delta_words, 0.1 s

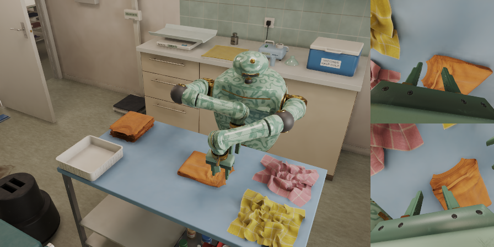R 213 922 1228, -8 98 -17, -69 -17 -71, 48. L 137 921 1074, 7 98 18, -90 -1 43, 48. Base. Camera 1001, -1 52 85, 100 2 0

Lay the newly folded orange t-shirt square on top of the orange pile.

R right 1 down 1 near 1 tipnear 2 cw 26 tipright 4 L right 0 B500500500
